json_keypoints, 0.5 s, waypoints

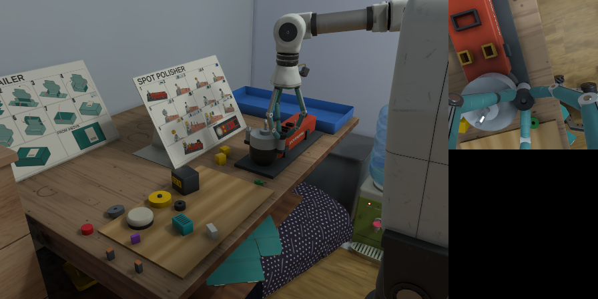R 442 -432 871, 0 0 -100, -72 69 0, 21, tips 0 -17 199, 17 6 199, -13 11 199. Base. Camera -3 468 1297, 53 -73 -44, -81 -59 0
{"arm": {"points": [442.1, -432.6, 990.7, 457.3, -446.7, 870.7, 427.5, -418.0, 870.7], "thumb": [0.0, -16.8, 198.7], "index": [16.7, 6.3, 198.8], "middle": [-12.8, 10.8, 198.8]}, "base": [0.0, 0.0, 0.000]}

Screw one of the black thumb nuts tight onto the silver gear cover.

{"arm": {"points": [442.0, -432.4, 990.2, 449.5, -443.1, 870.2, 433.4, -421.8, 870.2], "thumb": [0.0, 5.6, 190.2], "index": [-16.3, -3.7, 185.8], "middle": [10.1, -12.2, 185.8]}, "base": [0.0, 0.1, 0.000]}
